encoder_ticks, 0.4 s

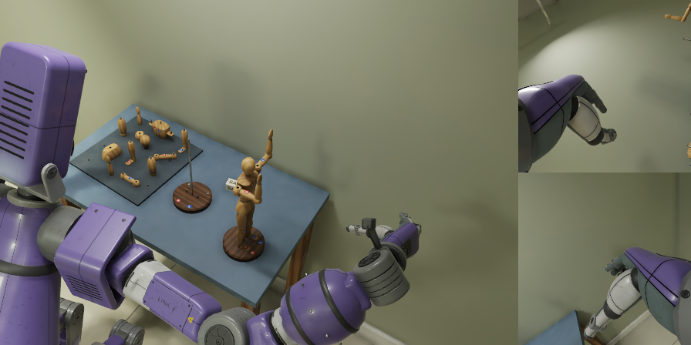R joints 131 111 -48 62 108 -80 29, 311 -695 359, 67 47 -57, 57 -82 0, 96, tips 15 -12 123, 21 106 124, 4 106 125, -13 107 122. L joints 72 87 -27 130 1 -2 64, 543 195 296, 84 -33 -43, -16 61 -78, 21, tips 15 -22 124, 15 -72 125, 6 -44 74, -10 -40 66. Torso joints 230. Base. Camera -340 -616 1094, 68 19 -71, 33 -94 6
3540,3308,1498,2756,3276,1136,2382,96,15,-12,123,21,106,124,4,106,125,-13,107,122,2869,3040,1743,3531,2062,2020,2773,21,15,-22,124,15,-72,125,6,-44,74,-10,-40,66,230,0,0,2048

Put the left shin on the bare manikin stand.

3538,3309,1501,2756,3277,1135,2382,96,15,-12,123,21,106,124,4,106,125,-13,107,122,3324,3011,1287,3523,2280,1929,3050,21,15,-21,125,15,-71,125,6,-44,74,-10,-40,66,230,0,0,2048
